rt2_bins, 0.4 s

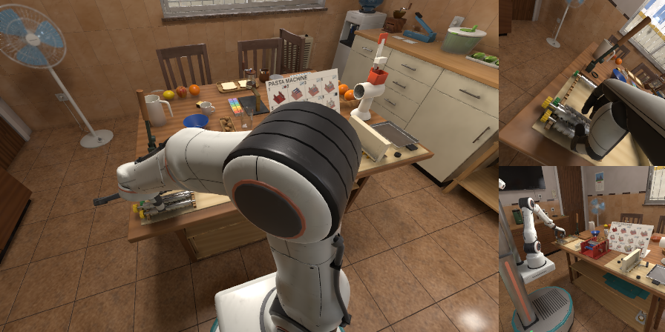R 525 303 57, 2 -1 -100, 100 2 2, 14, tips 24 41 154, 24 91 156, 9 62 105, -14 57 94, -30 55 85. Base. Head -18 46. Camera 18 133 675, 66 -21 -72, -30 -95 0

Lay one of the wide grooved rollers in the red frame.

0 127 133 112 132 132 128 230 128 128 128 128 128 128 128 128 128 128 128 128 128 128 128 128 128 128 128 128
